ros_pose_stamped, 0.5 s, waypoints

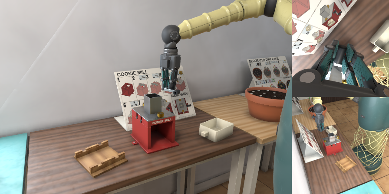R 702 -112 214, 2 1 -100, -98 -18 -2, 20. Base. Camera 57 620 469, 71 -64 -30, -67 -74 -1
pose: {position: {x: 0.7023, y: -0.1123, z: 0.2143}, orientation: {x: -0.767, y: 0.642, z: -0.005, w: 0.011}}
gripper: {position: 0.0203}
base: {forward: 0.0000, left: 0.0000, turn_left: 0.000}

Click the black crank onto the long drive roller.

pose: {position: {x: 0.6641, y: -0.1504, z: 0.1244}, orientation: {x: -0.610, y: 0.793, z: -0.002, w: 0.003}}
gripper: {position: 0.0000}
